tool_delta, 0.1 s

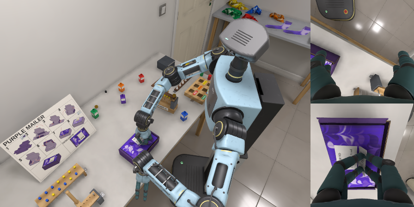R -47 1030 610, 1 100 -1, 80 -1 -60, 0, tips 18 -3 130, 19 9 130, -19 7 130, -19 -5 129. L -33 976 353, 0 100 0, -15 0 -99, 112, tips 19 83 121, 19 -83 121, -19 -83 121, -19 82 121. Base. Camera 1117, 2 75 66, 100 -2 0

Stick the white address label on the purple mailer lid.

R500498509484500499500t500503499i500493497m500494497r500505498 L499500500500500500500t500500499i500500500m500500500r500500500 B500500500
